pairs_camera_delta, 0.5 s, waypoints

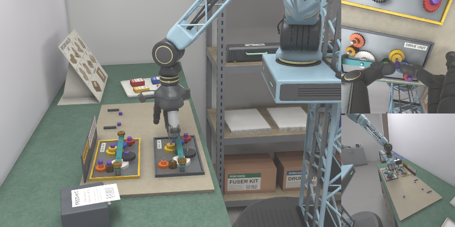R 0 67 1354, 2 91 40, -19 -39 90, 7, tips 0 -18 159, 30 109 169, 0 13 160, -30 109 169. Base. Camera 639, -3 -93 -37

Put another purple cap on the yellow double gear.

position x=+0 y=+7 z=+3 rotation rx=+0.3 ry=+0.1 rz=+0.0 grip=-7 thumb thumb_x=+0 thumb_y=+3 thumb_z=-2 index index_x=+0 index_y=+1 index_z=+0 middle middle_x=+0 middle_y=-5 middle_z=-2 ring ring_x=+0 ring_y=+0 ring_z=+0 | base forward=+0 left=+0 turn_left=+0.0
